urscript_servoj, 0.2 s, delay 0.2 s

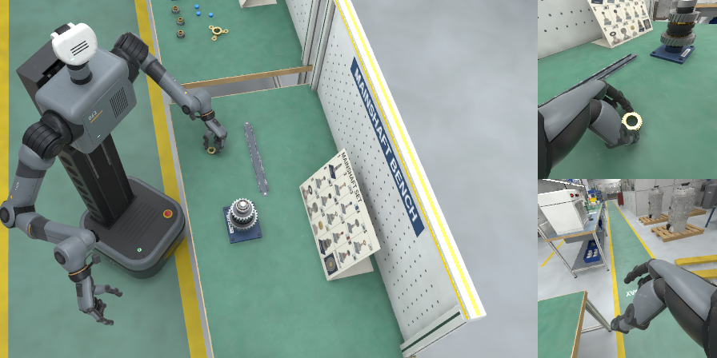R joints -12 41 18 124 20 -74 94, 514 -502 317, 62 25 -74, 29 -95 -8, 48, tips 17 2 124, 28 90 125, 6 44 75, -13 40 66. L joints -41 33 -7 119 44 -32 21, 334 294 15, 6 -51 -86, -97 -22 7, 20, tips 16 -18 123, 25 -66 124, 6 -44 70, -13 -40 62. Torso joints 775. Base. Camera 1062 -663 1922, -21 44 -87, 85 52 6
servoj([-0.2037, 0.7082, 0.3159, 2.1658, 0.3407, -1.2840, 1.6417]) # right
rq_move(127) # right
set_thumb([0.017, 0.002, 0.124]) # right
set_index([0.028, 0.090, 0.125]) # right
set_middle([0.006, 0.044, 0.075]) # right
set_ring([-0.013, 0.040, 0.066]) # right
servoj([-0.7081, 0.5816, -0.1188, 2.0770, 0.7644, -0.5562, 0.3716]) # left
rq_move(202) # left
set_thumb([0.016, -0.018, 0.123]) # left
set_index([0.025, -0.066, 0.124]) # left
set_middle([0.006, -0.044, 0.070]) # left
set_ring([-0.013, -0.040, 0.062]) # left
set_torso([0.775])
set_base([0.000, 0.000, 0.0000])

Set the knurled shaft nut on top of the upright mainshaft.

set_index([0.027, 0.091, 0.125]) # right
set_ring([-0.013, 0.041, 0.066]) # right
servoj([-0.7446, 0.5972, -0.0780, 2.1724, 0.7503, -0.6082, 0.4182]) # left
rq_move(242) # left
set_thumb([0.018, -0.029, 0.122]) # left
set_index([0.024, -0.057, 0.123]) # left
set_middle([0.006, -0.044, 0.065]) # left
set_ring([-0.013, -0.041, 0.058]) # left
set_base([0.000, 0.000, -0.0003])
